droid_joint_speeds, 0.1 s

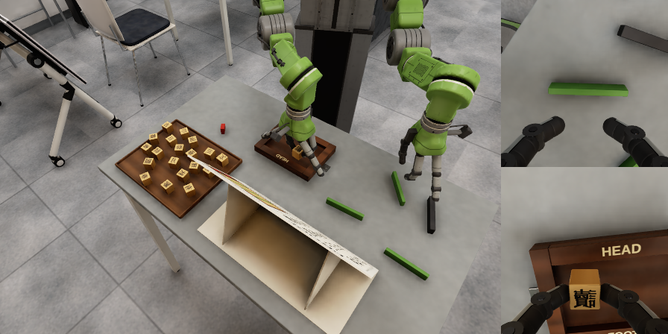R joints -23 -14 70 50 129 135 -88, 473 -35 74, 0 -2 -100, -50 -87 1, 126, tips 18 -103 128, 18 101 130, -18 19 147, -18 -19 147. L joints 11 -15 64 65 118 150 -58, 476 272 94, 0 0 -100, 97 24 0, 126, tips 18 104 128, 18 -104 128, -18 -25 147, -18 25 147. Torso joints 756. Base. Camera 1099 54 782, -60 -22 -77, -26 96 -6

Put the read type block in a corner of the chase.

[-0.13, 0.08, -0.08, -0.01, 0.08, -0.12, -0.08, 0.00, 0.000, 0.000, 0.000, 0.000, 0.000, 0.000, 0.000, 0.000, 0.000, 0.000, 0.000, 0.000, 0.00, -0.01, 0.01, 0.00, 0.00, 0.00, 0.00, 0.00, 0.000, 0.000, 0.000, 0.000, 0.000, 0.000, 0.000, 0.000, 0.000, 0.000, 0.000, 0.000, 0.000, 0.000, 0.000, 0.00]
